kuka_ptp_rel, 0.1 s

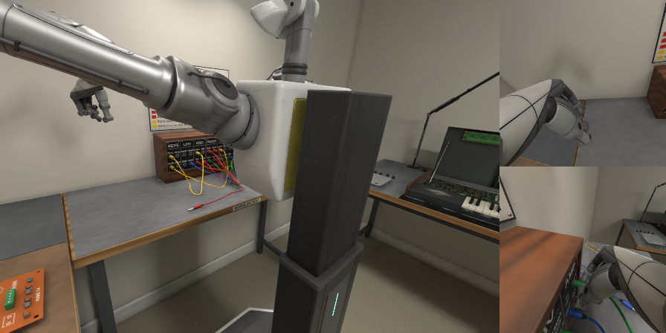R joints 102 51 -117 99 -113 82 -3, 648 -289 133, 49 -3 -87, -6 -100 0, 0, tips 18 39 122, 19 62 123, 7 49 67, -11 47 60. L joints 135 108 -122 123 -98 64 -106, 497 375 336, 12 -23 -97, -89 -47 0, 5, tips 17 -35 122, 18 -66 124, 7 -47 80, -11 -43 71. Torso joints 749. Base. Camera -347 495 451, 70 -64 -32, -65 -75 6

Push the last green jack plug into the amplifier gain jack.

R: PTP_REL {A1 -0.03, A2 -0.02, A3 0.00, A4 -0.07, A5 0.01, A6 -0.02, A7 -0.05}
R: SET_thumb({thumb_x 0.0, thumb_y -0.3, thumb_z 0.9})
L: PTP_REL {A1 -0.03, A2 -0.06, A3 -0.02, A4 -0.05, A5 0.01, A6 -0.05, A7 0.01}
L: GRIP(4.7)
